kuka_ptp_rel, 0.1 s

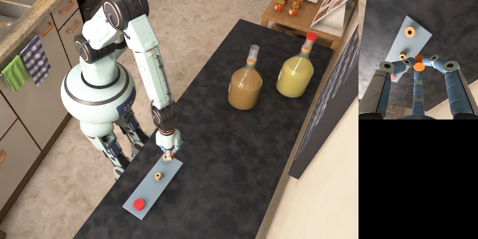R joints 21 32 123 5 17 -23, 392 -156 884, 6 -2 -100, 100 -5 6, 17, tips 0 -14 146, 15 8 146, -16 9 146. Torso joints 317. Base. Camera 705 -703 1945, -27 54 -80, 90 44 0

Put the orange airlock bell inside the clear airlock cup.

PTP_REL {A1 -2.22, A2 -3.26, A3 1.66, A4 -0.68, A5 -0.26, A6 2.81}
GRIP(2.3)
